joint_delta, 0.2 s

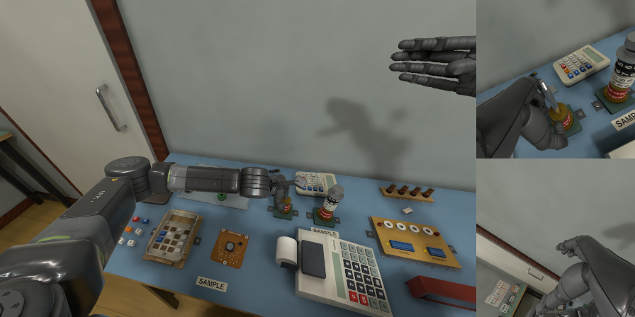R joints 67 42 -18 106 -79 59 -103, 461 -114 505, -19 98 -3, 98 19 -1, 96, tips 15 -12 123, 21 106 124, 4 106 125, -13 107 122, -28 104 102. L joints 72 35 -84 111 35 -66 95, 496 26 62, 3 -38 -93, -100 -8 0, 24, tips 16 -20 106, 17 -74 108, 6 -44 74, -10 -40 66, -21 -39 59. Torso joints 269. Camera 103 30 567, 70 28 -65, 36 -93 -2

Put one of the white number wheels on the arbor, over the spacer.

R500500500501500500500500 L520526497517523505494499t500500500i500500500m500500500r500500500l500500500
